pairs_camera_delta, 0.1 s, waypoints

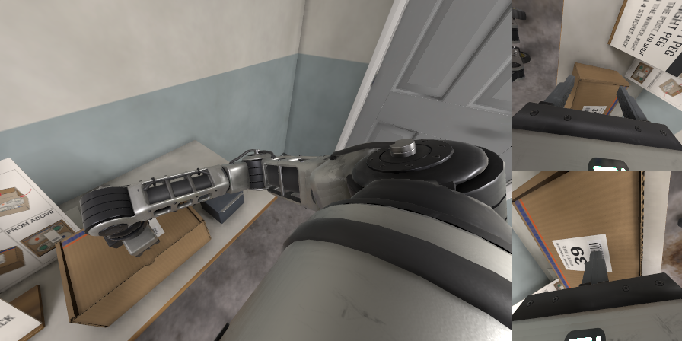R -283 165 437, -27 49 83, 66 72 -21, 0. L -384 234 214, -22 47 86, -75 -64 15, 78. Base. Head -48 44. Camera 551, 0 -73 -69

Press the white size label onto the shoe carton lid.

R: position x=-2 y=-3 z=+0 rotation rx=+0.0 ry=+0.2 rz=-0.1 grip=+1 | L: position x=-1 y=+0 z=+1 rotation rx=-0.6 ry=+0.5 rz=+0.2 | base forward=+0 left=+0 turn_left=+0.0 | head pan=+0.1 tilt=+0.0
